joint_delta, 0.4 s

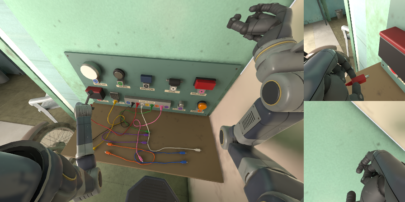R joints 15 58 -16 130 4 -83 97, 495 -161 691, 78 62 9, 59 -78 23, 24, tips 16 20 106, 16 74 107, 7 44 74, -10 40 66, -21 39 60. L joints 56 14 -29 92 -16 -59 71, 495 498 157, 51 1 -86, -11 -99 -8, 3, tips 19 -33 107, 18 -56 109, 7 -45 63, -10 -43 56, -22 -42 51. Torso joints 739. Base. Camera 110 12 757, 64 9 -76, 15 -99 0

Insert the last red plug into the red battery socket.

Rt500500500i500500500m500500500r500500499l500500500 L459571473317439574651497t502475483i506525479m500500500r500500500l500500500 B500500500
